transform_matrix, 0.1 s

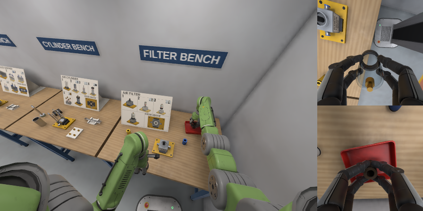R 639 -258 57, -1 0 -100, 18 98 0, 1, tips 19 -7 146, 18 10 146, -18 9 145, -18 -7 146. L 290 104 151, 0 0 -100, -100 -1 0, 32, tips 19 24 146, 18 -24 146, -18 -25 146, -18 23 146. Base. Camera 115 5 789, 70 5 -71, 7 -100 0
right matrix: -0.983 0.182 -0.006 0.639 0.182 0.983 0.000 -0.258 0.006 -0.001 -1.000 0.057; gripper: 0.001; thumb: 0.019 -0.007 0.146; index: 0.018 0.010 0.146; middle: -0.018 0.009 0.145; ring: -0.018 -0.007 0.146
left matrix: 0.014 -1.000 0.000 0.290 -1.000 -0.014 0.000 0.104 0.000 0.000 -1.000 0.151; gripper: 0.032; thumb: 0.019 0.024 0.146; index: 0.018 -0.024 0.146; middle: -0.018 -0.025 0.146; ring: -0.018 0.023 0.146
base: 0.000 0.000 0.000

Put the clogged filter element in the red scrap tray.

right matrix: -0.983 0.182 -0.003 0.638 0.182 0.983 -0.002 -0.258 0.002 -0.002 -1.000 0.044; gripper: 0.000; thumb: 0.018 0.005 0.140; index: 0.020 -0.008 0.137; middle: -0.016 -0.007 0.137; ring: -0.016 0.009 0.138
left gripper: 0.017; thumb: 0.018 0.005 0.139; index: 0.020 0.001 0.136; middle: -0.016 0.001 0.136; ring: -0.016 -0.001 0.137
